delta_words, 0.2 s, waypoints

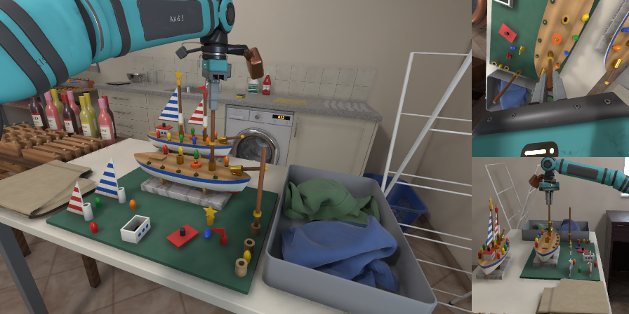R -59 122 651, 0 100 0, -30 0 95, 11. Base. Camera 443, 2 40 92, 100 -5 0

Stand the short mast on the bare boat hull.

R down 6 close 11
